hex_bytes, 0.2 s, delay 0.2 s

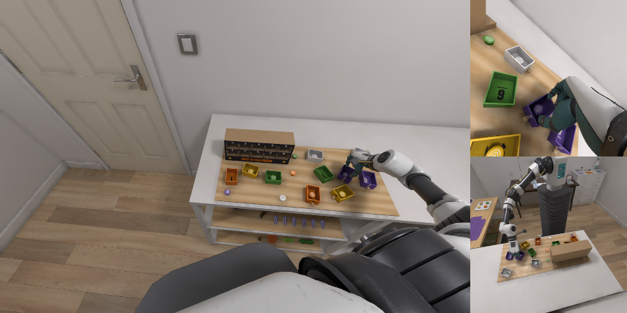R 509 683 463, 1 100 0, 8 0 100, 26, tips 15 19 124, 15 75 125, 6 43 74, -10 41 64, -22 40 58. Base. Camera 745, 0 78 62, 100 0 0

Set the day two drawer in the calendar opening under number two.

8287D57C77B471A5CA8EF8008008008008008008008008007FE7F4800800800800800800800
